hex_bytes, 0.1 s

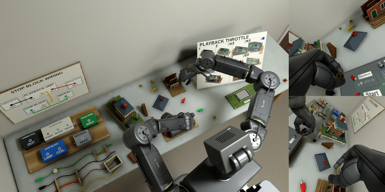R 236 1216 754, 2 100 0, -99 2 -16, 8, tips 13 25 104, 13 54 105, 5 36 63, -8 34 56, -17 33 50. L 148 1328 576, 0 100 -1, 72 -1 -69, 8, tips 13 -27 105, 20 -47 105, 5 -49 105, -8 -34 51, -17 -33 46. Base. Camera 2256, 2 87 49, 100 -2 0

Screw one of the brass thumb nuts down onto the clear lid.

800800800800800800E6D80080080080080080080080080080080080080080080080C80B80080A81DAB7FFF8008008008008008008008008008008008008007F97F1800800800
